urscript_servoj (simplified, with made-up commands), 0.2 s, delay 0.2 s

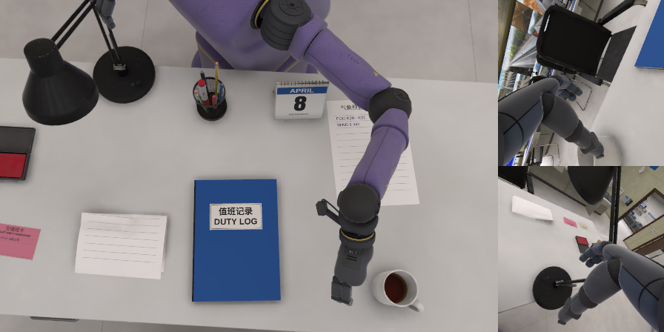R joints 153 11 -81 113 -80 97 -77, 413 16 260, 0 0 -100, 100 0 0, 83, tips 17 -11 104, 26 92 107, 7 92 107. L joints 124 99 -80 85 57 -78 3, 437 767 164, -14 37 -92, -87 -48 -6, 83, tips 17 11 104, 26 -92 106, 7 -92 106. Torso joints 121. Camera 619 648 1090, -19 -20 -96, -74 67 0
right: servoj([2.6627, 0.1940, -1.4094, 1.9721, -1.3911, 1.6942, -1.3425])
right: rq_move(0)
right: set_thumb([0.017, -0.011, 0.104])
right: set_index([0.026, 0.092, 0.107])
right: set_middle([0.007, 0.092, 0.107])
left: servoj([2.1717, 1.7312, -1.3878, 1.4793, 1.0018, -1.3607, 0.0464])
left: rq_move(0)
left: set_thumb([0.017, 0.011, 0.104])
left: set_index([0.026, -0.092, 0.106])
left: set_middle([0.007, -0.092, 0.106])
set_torso([0.121])

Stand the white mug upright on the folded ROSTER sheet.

left: servoj([2.1829, 1.8049, -1.3452, 1.3202, 1.0424, -1.2637, -0.3674])
left: rq_move(2)
left: set_thumb([0.017, 0.012, 0.103])
